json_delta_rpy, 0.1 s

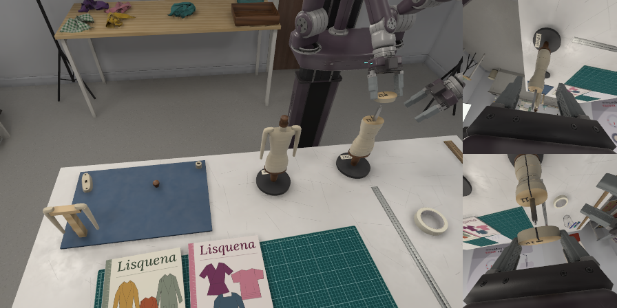R 475 -35 373, 66 4 -75, -3 100 2, 78. L 477 101 293, -4 -67 -74, 100 1 -7, 69. Base. Camera 1248 -661 975, -68 9 -73, 12 99 1

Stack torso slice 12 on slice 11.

{"right": {"position": {"x": 0.5, "y": 0.6, "z": -2.0}, "rotation": {"roll": -0.2, "pitch": 0.1, "yaw": -0.3}, "grip": 0.73}}
